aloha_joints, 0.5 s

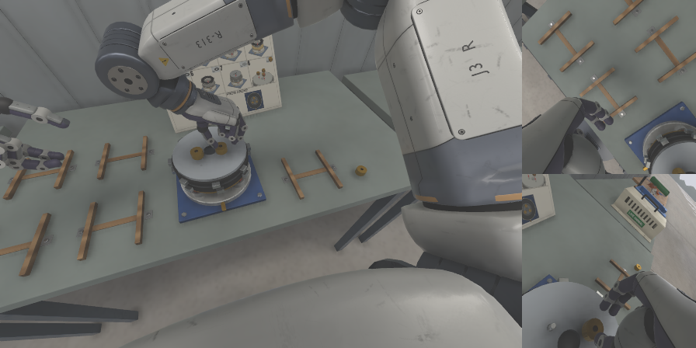R joints 124 4 -114 95 -69 105 -19, 470 -41 160, 1 0 -100, 13 -99 0, 28, tips 13 24 124, 24 67 125, 6 69 125, -10 43 56, -22 42 51. L joints 114 64 -86 109 -62 101 -39, 444 228 253, -1 -77 -64, 0 -64 77, 70, tips 15 -4 124, 24 -89 125, 6 -89 125, -10 -40 66, -21 -39 60. Torso joints 592. Base. Head -17 53. Camera 121 -21 476, 58 -18 -80, -30 -95 0
[1.988, 1.115, -1.497, 1.908, -1.082, 1.754, -0.675, 0.73, 0.015, -0.004, 0.124, 0.024, -0.089, 0.125, 0.006, -0.089, 0.125, -0.010, -0.040, 0.066, -0.021, -0.039, 0.060, 2.157, 0.078, -1.984, 1.661, -1.202, 1.830, -0.337, 0.29, 0.013, 0.024, 0.124, 0.024, 0.067, 0.125, 0.006, 0.069, 0.125, -0.010, 0.043, 0.056, -0.022, 0.042, 0.051, 0.592, 0.000, 0.000, 0.000, -0.303, 0.920]

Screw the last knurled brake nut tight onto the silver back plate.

[1.988, 1.113, -1.498, 1.907, -1.082, 1.754, -0.675, 0.72, 0.015, -0.004, 0.124, 0.023, -0.089, 0.125, 0.006, -0.089, 0.125, -0.010, -0.040, 0.066, -0.021, -0.039, 0.060, 2.328, 0.407, -2.056, 2.074, -1.390, 1.690, -0.624, 0.53, 0.015, 0.014, 0.124, 0.023, 0.079, 0.125, 0.006, 0.080, 0.125, -0.010, 0.041, 0.063, -0.021, 0.040, 0.058, 0.592, 0.000, 0.000, 0.000, -0.303, 0.920]
